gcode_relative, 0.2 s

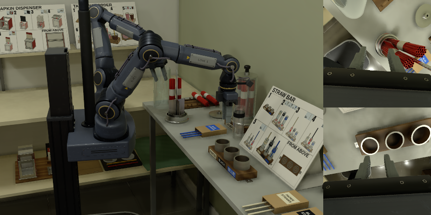R 522 -358 180, 1 0 -100, 4 -100 0, 30. L 335 185 206, 31 8 -95, 79 -58 21, 46. Base. Camera 14 -1926 799, 14 93 -33, 99 -15 0

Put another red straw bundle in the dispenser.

T2 G91 G1 X35.0 Y23.1 Z-0.9 A-6.5 B4.5 C8.2 S46.4
